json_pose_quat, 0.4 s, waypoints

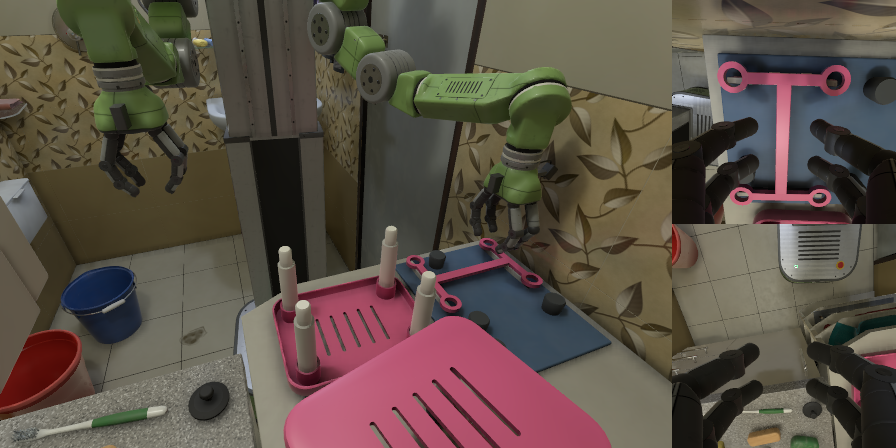R 335 -203 232, 0 0 -100, 0 100 0, 39, tips 18 -28 147, 18 27 146, -18 27 146, -18 -27 146. L 417 402 100, 1 0 -100, 99 16 1, 43, tips 18 29 146, 18 -30 147, -18 -30 147, -18 30 147. Base. Camera 901 2 487, -82 15 -55, 18 98 -1
{"right": {"position": [0.335, -0.203, 0.232], "rotation": [0.002, 0.000, 1.000, 0.001], "gripper": 0.039, "thumb": [0.018, -0.028, 0.147], "index": [0.018, 0.027, 0.146], "middle": [-0.018, 0.027, 0.146], "ring": [-0.018, -0.027, 0.146]}, "left": {"position": [0.417, 0.402, 0.100], "rotation": [0.003, 0.647, 0.762, 0.001], "gripper": 0.043, "thumb": [0.018, 0.029, 0.146], "index": [0.018, -0.030, 0.147], "middle": [-0.018, -0.030, 0.147], "ring": [-0.018, 0.030, 0.147]}, "base": [0.000, 0.000, 0.000]}

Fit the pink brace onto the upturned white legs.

{"right": {"gripper": 0.040, "index": [0.018, 0.028, 0.146], "middle": [-0.018, 0.028, 0.146], "ring": [-0.018, -0.028, 0.146]}, "left": {"position": [0.417, 0.401, 0.064], "rotation": [0.000, 0.650, 0.760, -0.003], "gripper": 0.013, "thumb": [0.018, 0.018, 0.144], "index": [0.018, -0.014, 0.143], "middle": [-0.018, -0.014, 0.143], "ring": [-0.018, 0.014, 0.143]}}
